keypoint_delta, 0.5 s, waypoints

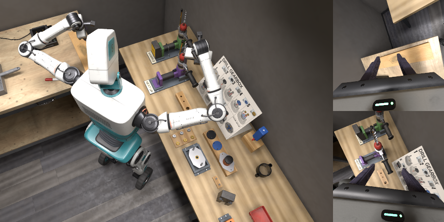R 208 1149 852, 6 93 36, 99 0 -16, 100. L -447 1256 1127, -1 90 44, 21 43 -88, 62. Base. Camera 1506, 4 90 43, 100 -4 0

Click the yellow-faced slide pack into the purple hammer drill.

R504520437547501528517499444 L500501499 B500500500
